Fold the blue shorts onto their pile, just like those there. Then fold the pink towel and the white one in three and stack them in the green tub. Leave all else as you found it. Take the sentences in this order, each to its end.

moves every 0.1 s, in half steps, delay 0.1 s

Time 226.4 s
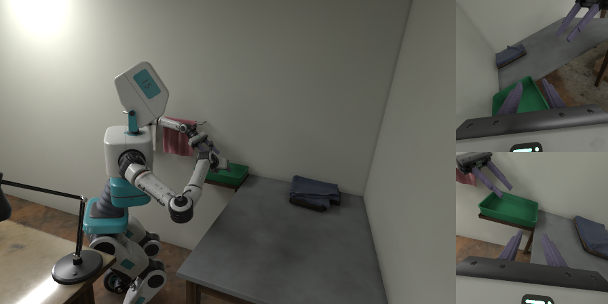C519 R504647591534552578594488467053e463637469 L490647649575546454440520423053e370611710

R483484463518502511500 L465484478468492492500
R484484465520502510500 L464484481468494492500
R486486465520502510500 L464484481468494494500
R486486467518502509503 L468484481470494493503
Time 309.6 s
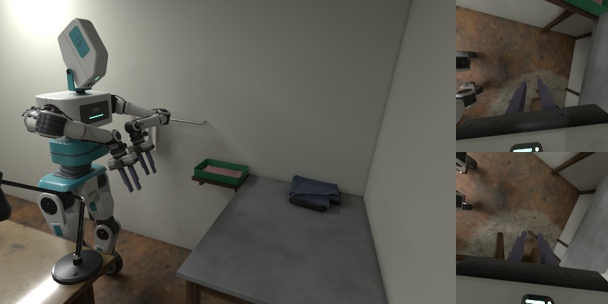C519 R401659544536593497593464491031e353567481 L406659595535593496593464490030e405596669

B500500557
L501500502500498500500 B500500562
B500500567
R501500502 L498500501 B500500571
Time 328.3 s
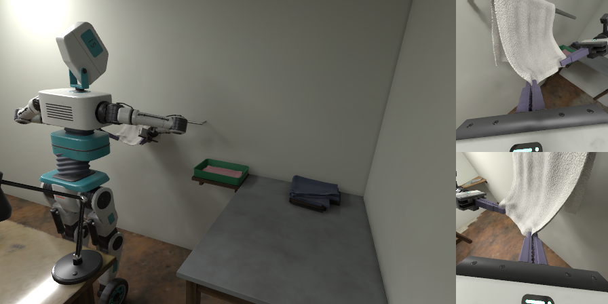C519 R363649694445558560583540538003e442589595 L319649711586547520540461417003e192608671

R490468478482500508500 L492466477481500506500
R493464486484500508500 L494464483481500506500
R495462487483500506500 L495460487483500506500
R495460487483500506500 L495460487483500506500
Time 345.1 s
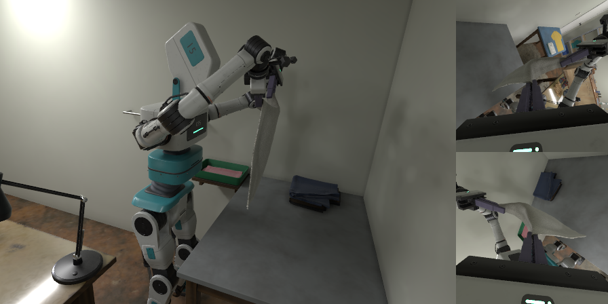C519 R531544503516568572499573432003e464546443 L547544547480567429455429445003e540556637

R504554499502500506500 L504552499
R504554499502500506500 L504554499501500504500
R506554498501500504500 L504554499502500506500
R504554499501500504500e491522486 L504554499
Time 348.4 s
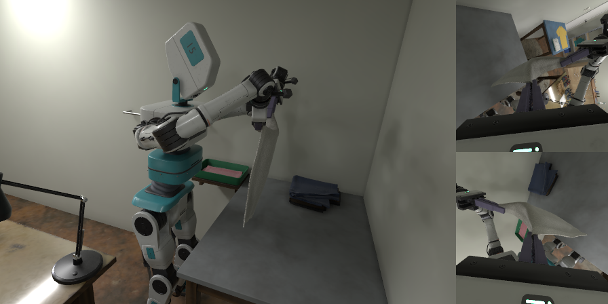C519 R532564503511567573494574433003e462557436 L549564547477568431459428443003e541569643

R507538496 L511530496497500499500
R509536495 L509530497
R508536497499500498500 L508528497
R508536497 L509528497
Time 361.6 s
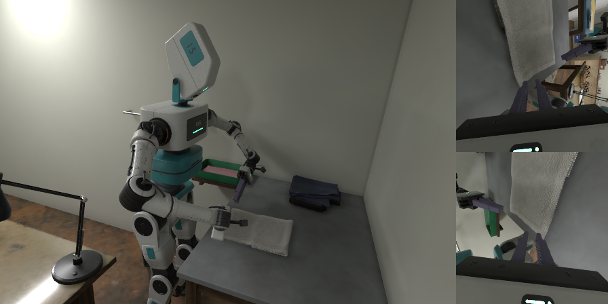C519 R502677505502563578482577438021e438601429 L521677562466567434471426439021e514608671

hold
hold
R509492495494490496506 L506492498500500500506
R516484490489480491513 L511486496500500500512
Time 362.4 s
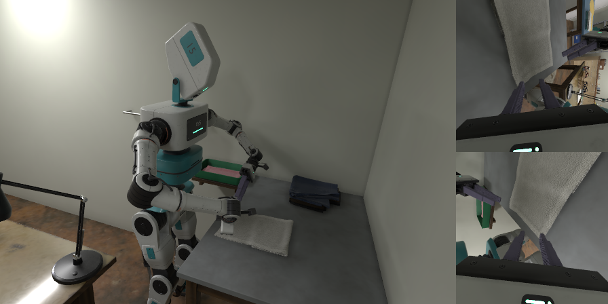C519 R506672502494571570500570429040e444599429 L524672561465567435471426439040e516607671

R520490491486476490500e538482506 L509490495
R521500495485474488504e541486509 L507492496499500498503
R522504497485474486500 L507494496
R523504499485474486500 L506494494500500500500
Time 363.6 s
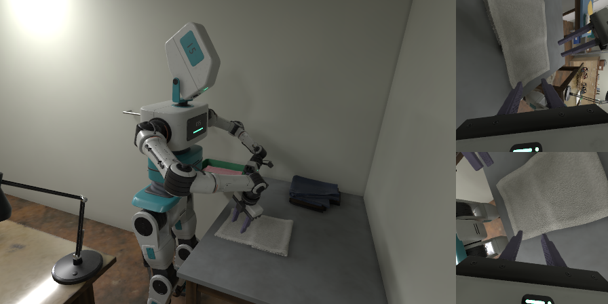C519 R521672499485593534561535429051e468592438 L528668558465567435471426439051e519608668

R527502497483472489500 L504494494
R526502495483474489503 L507496496500500500503
R526502495485474486500 L507496496
R526502495485474486500 L504494494
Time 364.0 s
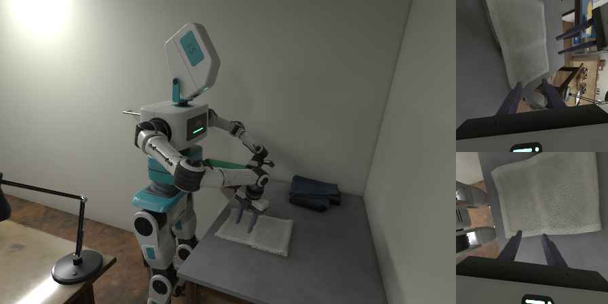C519 R527672498488597519577521440054e474590442 L530667557465567435471426439054e519608667

R527502497485474488500 L504494494
R528502497483474489504 L507494496500500500504
R528500497483472487500 L507494496
R526500495485474488500 L504496494
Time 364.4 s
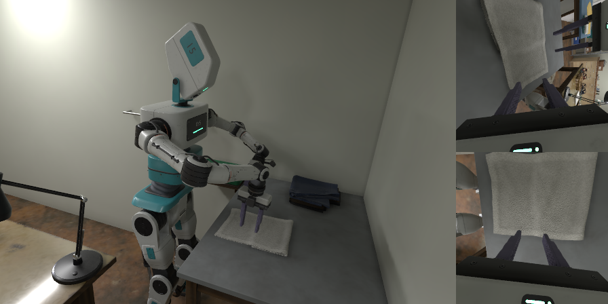C519 R533673497495600506589507456058e479589446 L531665556465567435471426439058e520608666

R514500497491484492500 L503498497
hold
hold
R500500500
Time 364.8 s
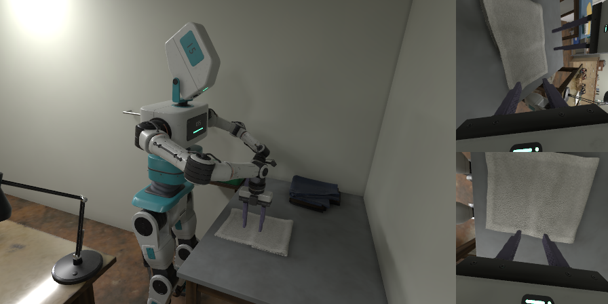C519 R536673497500600500594500465058e482587448 L531665555465567435471426439058e521608665

L501498497498498501500
L515490488489492504500
L530480481479484505500
L537474479472480505500
L537474479472480505500
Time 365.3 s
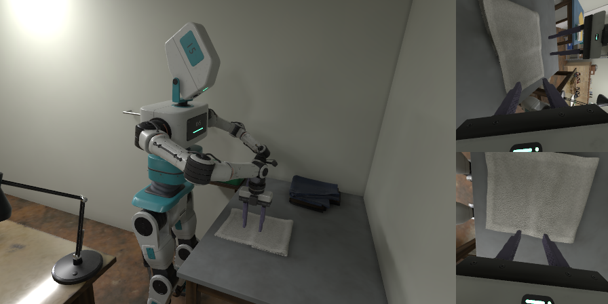C519 R536673497500600500594500465058e482587448 L535663553468561427476421444058e519609666

L537474479472480505500
L539474478472480505500
L540474480472480505500
L540474480472480505500
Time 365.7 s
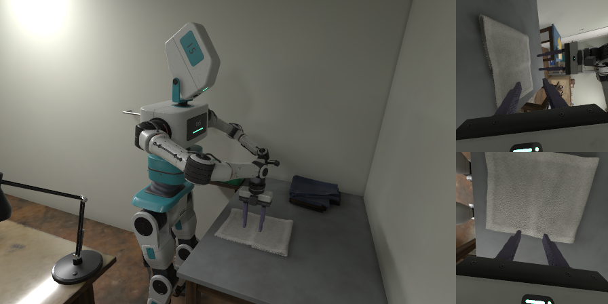C519 R536673497500600500594500465058e482587448 L543657548478543412487410459058e515613668

L538474481471480508500
L537476483473482507500
L522484490484488503500
L507494496
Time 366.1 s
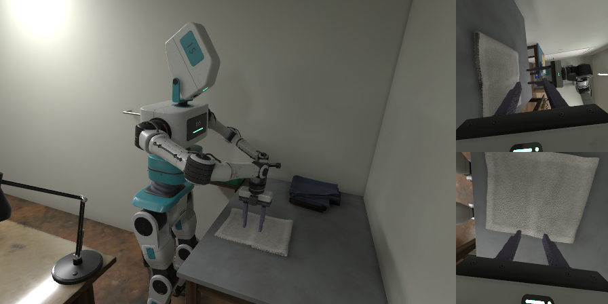C519 R536673497500600500594500465058e482587448 L551651544490522403496403478058e511620666

hold
hold
hold
L502498499498498501500
L505492496497496503500e503496501
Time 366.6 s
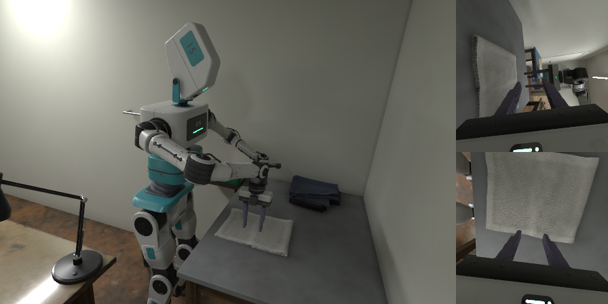C519 R536673497500600500594500465058e482587448 L552651544492520402497402480058e511620666

L509486490494494506500e506496498
L514478487492492509500e505498496
L519470483490488514500e504502494
L526464478487484517500e506502494
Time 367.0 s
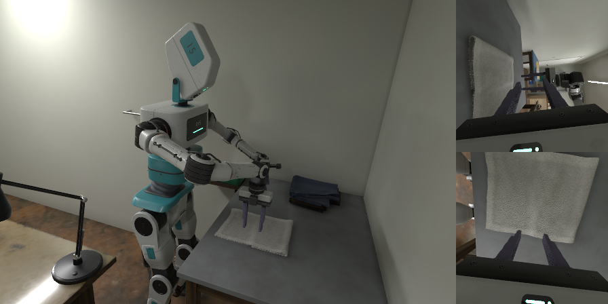C519 R536673497500600500594500465058e482587448 L554648542496516401502401484058e511620666

L533462478484482520500e508502491
L537462479483480525500e508502491
L543464479483478531500e507504489
L548468479484476535500e509504489
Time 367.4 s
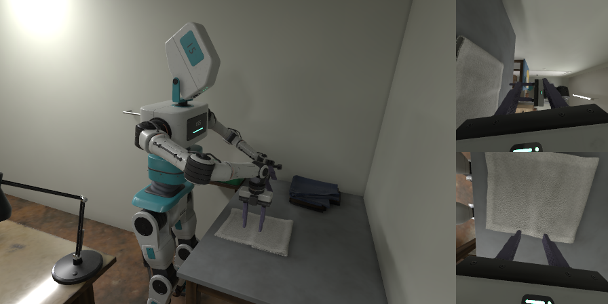C519 R536673497500600500594500465058e482587448 L561640538507505400518402496058e513620664

L551476482486474539500e511504488
L551486482488474544500e511504488
L547500484492474549500e512502485
L541512484493476553500e511502483
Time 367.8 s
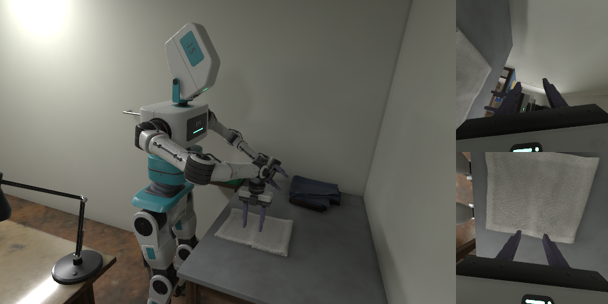C519 R536673497500600500594500465058e482588448 L572634534525499403546412513058e516621661

L533528485496478556500e511502483
L522544484502480561500
L504558482505484564500
L490572478513486563500e518502477
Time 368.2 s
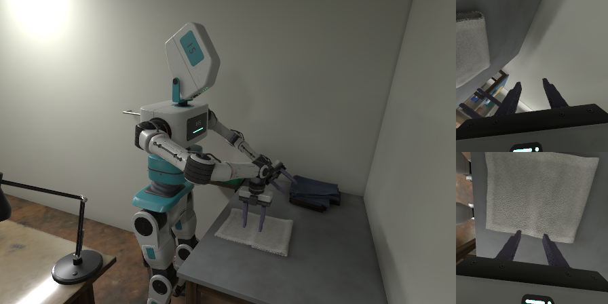C519 R536673497500600500594500465058e482587448 L580640530539510409575439526058e519621657

L483584476527490554500e522504467
L484586478540496535500e527502457
L490580489547500520500e530498452
L484572497551504514500e529494450
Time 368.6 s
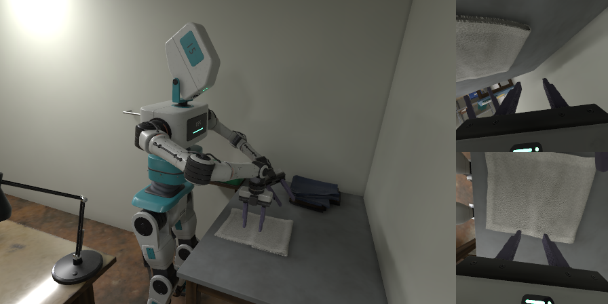C519 R536673497500600500594500465058e482587448 L577657525537541417591467525058e523622650

L477564506551508514500e529492450
L470554512551512514500e529490450
L467544520549514513500e527488450
L462532526546514512500e524486454
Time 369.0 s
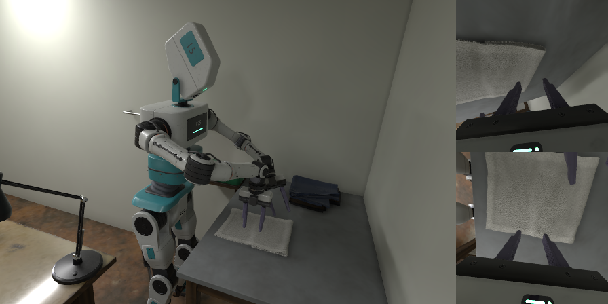C519 R536673497500600500594500465058e482587448 L572671526527572436595471507058e530620640

L460524533546516510500e522484454
L461516534544516510500e520484455
L464508536541516509500e517484458
L464500538537516509500e517482463
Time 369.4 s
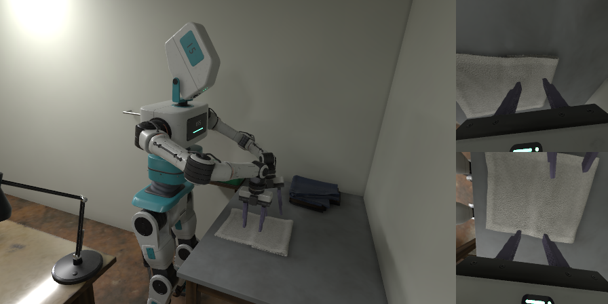C519 R536673497500600500594500465058e482587448 L564677532514591462597480488058e535617630

L468492536533516510500e514484466
L474490534530514509500e510486469
L479488531527512505500e509486471
L482488527523510505500e507490477
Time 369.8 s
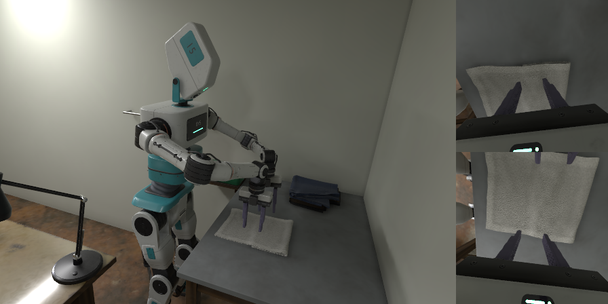C519 R536673497500600500594500465058e482587448 L557676540504599485596492472058e538614623

L486488522518508504500
L491490516511508502500
L495494510507504502500
L498498505504502501500
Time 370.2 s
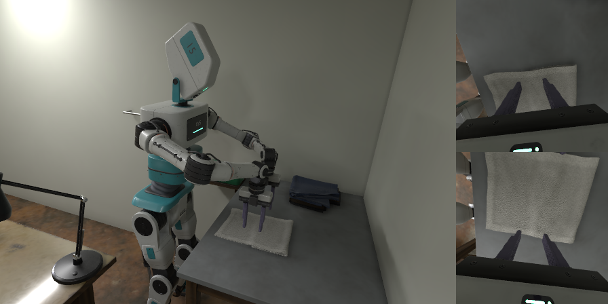C519 R536673497500600500594500465058e482587448 L554673544501600498594499465058e539612619

hold
L500500500
hold
hold
R500514500499500498500 L500516500
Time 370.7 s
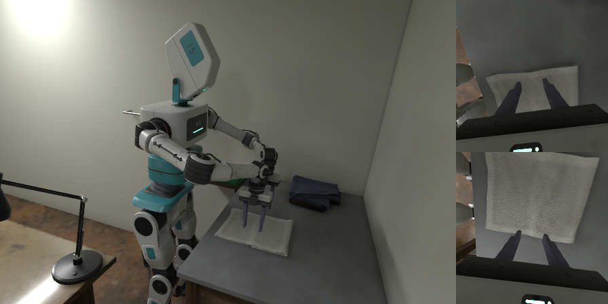C519 R536673497500600500594500465058e482587448 L553673545500600500593500464058e539611619

R499530498 L499530498499500498500
R500536500499500496500 L499536498499500496500
R502534499 L501534497
R500534500499500496500 L501534497497498497500
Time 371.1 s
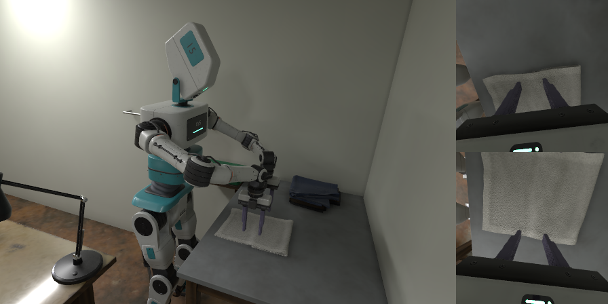C519 R536678497501600499594498465058e481590448 L553678545502600500593498464058e538614619

R499534498499500496503 L499534498497498497503
R499534498499500496500 L500534500499500496500
R501532497499500496500 L500532500499500496500
R500520500 L499520498
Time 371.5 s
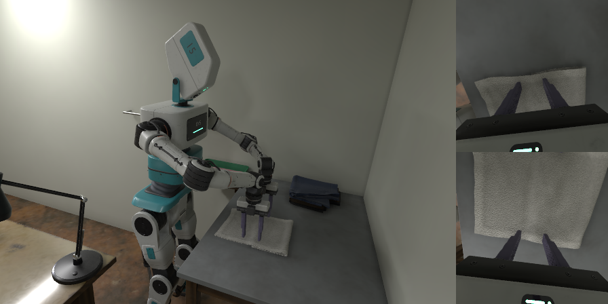C519 R536685496504600498593496465058e481593449 L553685545504600498594496465059e537617619

R500506500499500498503
R500500500500500500503
R500500500500500500503
R500500500500500500503
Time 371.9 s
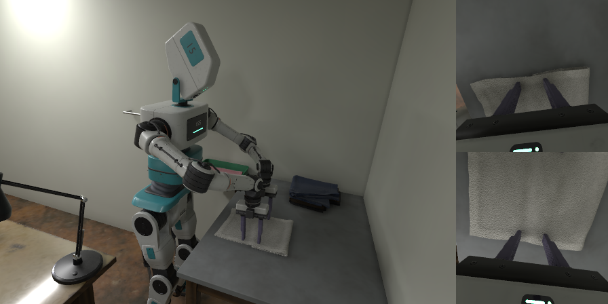C519 R536688496505600498593494465058e481595449 L553688544505600498594495465061e536618620

hold
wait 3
L500502500
R500504500 L500504500
R500506500 L500508500
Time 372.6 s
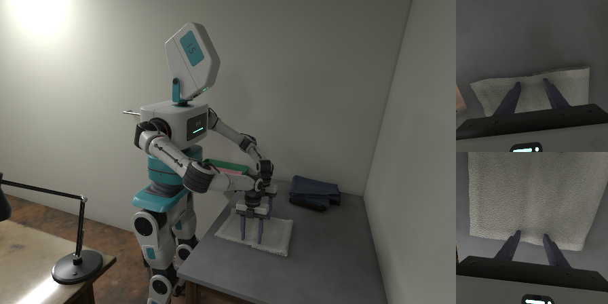C519 R536688496505600498593494465061e481595449 L553688544505600498594495465061e536618620

R500508500 L502508499500500500497
R500508500500500500497 L502508499
R500506500500500500509 L500510500
R500506500 L500508500500500500496
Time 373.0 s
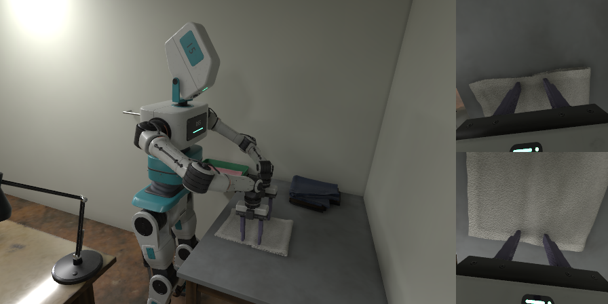C519 R536689496505600498593494465061e481595449 L553689544505600498594495465061e536618619

hold
R500508500500500500490 L500508500500500500490
R500508500499500498490 L500508500499500498490
R500506500499500496490 L499510503499500496490
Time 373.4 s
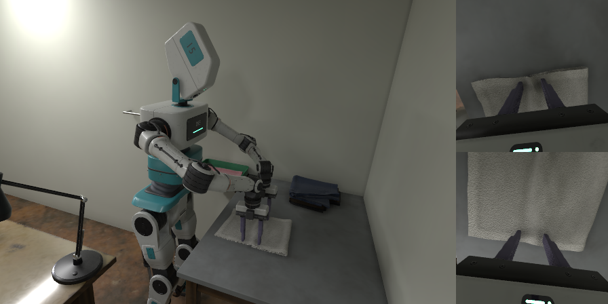C519 R536689496505600498593494465060e481596449 L553689544505600498594494465048e536618619

R500508500499500496490 L499510503499500496490
R500508500498500494490 L499508503499500496490
R500506500498500494490 L499510503499500496490
R500508500499500496490 L501510502501500496490
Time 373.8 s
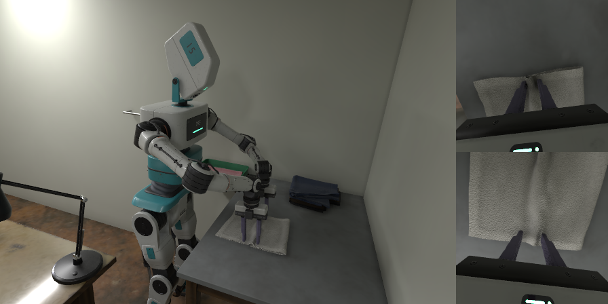C519 R536689496508600497593491465050e481595449 L553689544508600496593491465029e535619620

R500508500499500498490 L501510502501500497490
R501508497500500500490 L501508502500500500490
R501508497500500500490 L501508502501500502490
R501508497499502498490 L503510503500500500493
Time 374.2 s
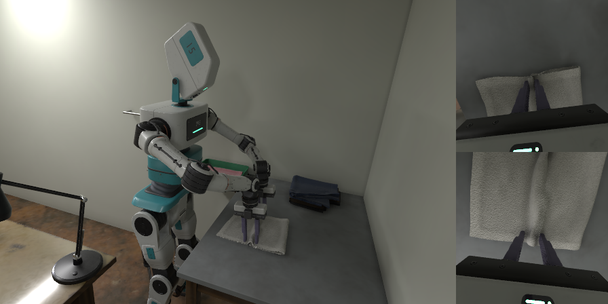C519 R536689497510599496593490465040e480595448 L553689544510599496593489465015e535619621

L503510501500500500493
R499508498500500500490 L501508504500500500494
R499508498500500500490 L501508504503500501494
R499508498500500500490 L501510504503500501494
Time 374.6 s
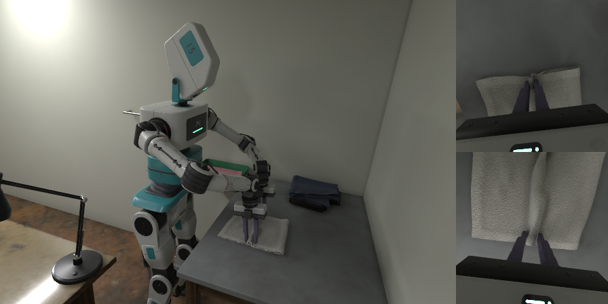C519 R536689497510599496593489465030e480596448 L553689544510599495593489465012e535619621

hold
R499508498500500500490
R499508498501500502490
R499508498499500503490
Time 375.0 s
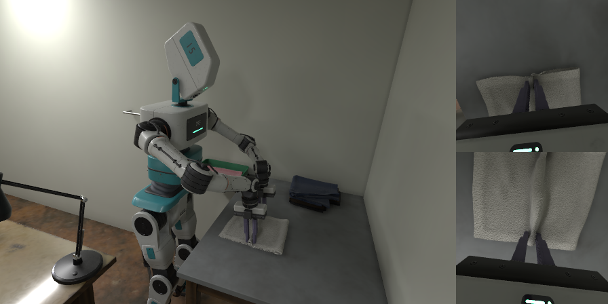C519 R536689497511599496593489465021e480596448 L553689544510599496593489465012e535619621

hold
R499508498500500500493
R499508498500500500493
R499508498500500500493
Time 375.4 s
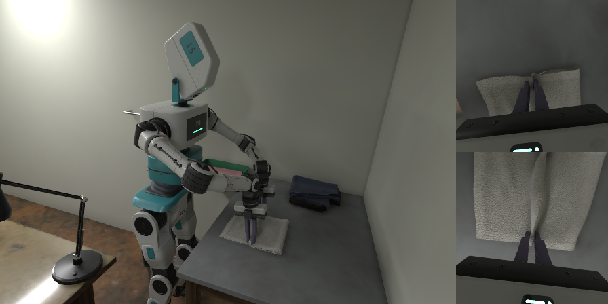C519 R536689497510599496593489465014e480596448 L553689544510599496593489465012e535619621

R497508499501500502494
R497508499501500502495
R499510498501502502495
hold
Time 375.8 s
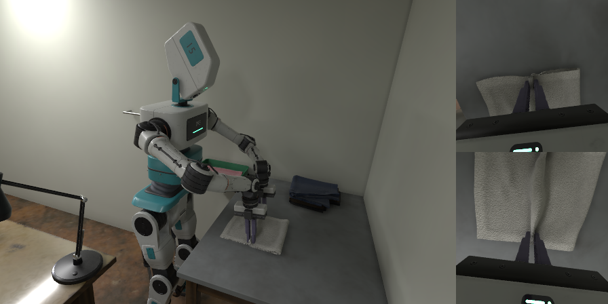C519 R536689496511599496593489465010e480596448 L553689544510599496593489465012e535619621

R497508499500500500500
hold
hold
hold
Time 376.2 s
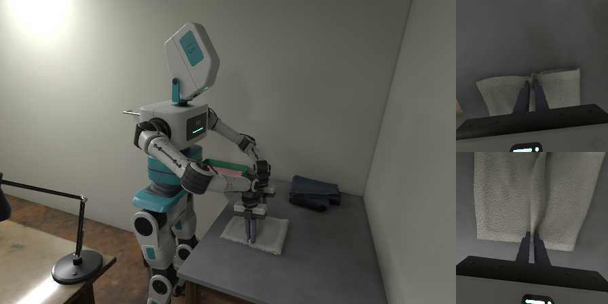C519 R536689496511599496593488465010e480596448 L553689544510599496593489465012e535619621

hold
R497494499 L501494504
R499478498498500501500 L503478503502500499500
R499466498 L504468501499500498500
R500462500 L502462499499500498500
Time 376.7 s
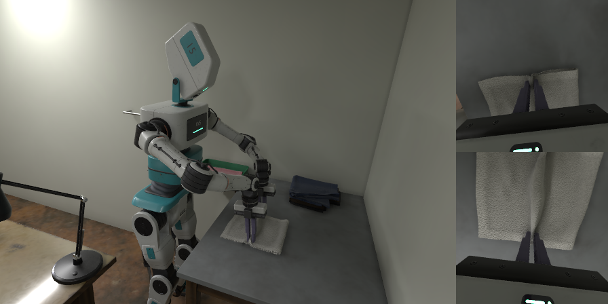C519 R536687496511599496593488465010e480594448 L554687544510599496593489465011e536618621

R502462499 L502462499499500498500
R502462499499500498500 L503462501
R502462499 L503464501501500497500
R500462500 L502464499501500497500
